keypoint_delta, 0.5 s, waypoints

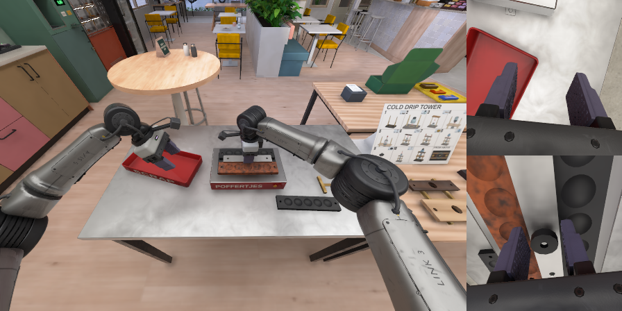R 59 473 413, 0 100 0, -4 0 100, 38. L -204 391 330, 45 89 1, 1 0 -100, 57. Base. Head 0 49. Camera 589, 0 75 66, 100 0 0

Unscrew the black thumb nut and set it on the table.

R500500499449500528551500476 L500500500 B500500500
